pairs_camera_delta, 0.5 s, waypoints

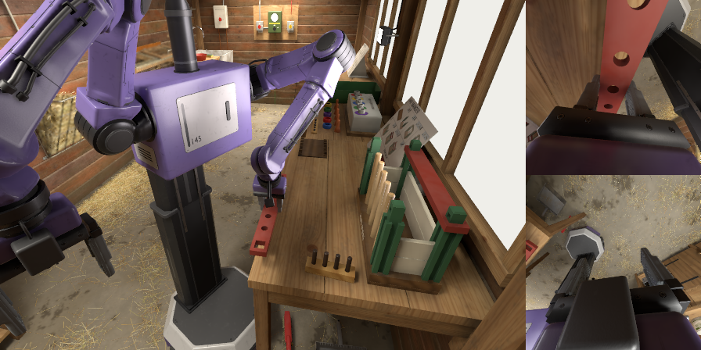R -257 149 355, 2 85 53, -64 41 -64, 94. L 27 101 898, 6 68 73, -98 -10 18, 46. Base. Camera 638, -2 -85 -53

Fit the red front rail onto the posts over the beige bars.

R: position x=+0 y=+0 z=+0 | L: position x=+140 y=-99 z=-96 grip=-8 | base forward=+0 left=+0 turn_left=+0.0
